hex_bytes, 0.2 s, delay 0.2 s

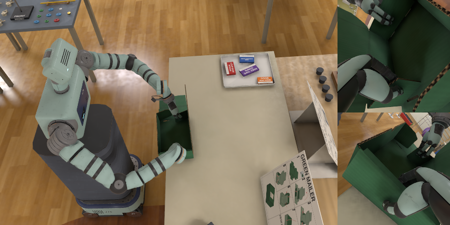R -117 1476 806, 1 100 -3, -2 3 100, 21, tips 14 29 102, 18 62 105, 4 63 104. L -105 1468 1041, 26 96 11, -39 0 92, 0, tips 12 -32 103, 17 -41 103, 1 -43 104. Base. Camera 1519, -9 80 59, 99 11 0

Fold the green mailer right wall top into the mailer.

8017FA800800800800FFF80682E7EB7F57DE7F88007E07FB8027FC7FF800800800FFF800800800800800800800800800800800800
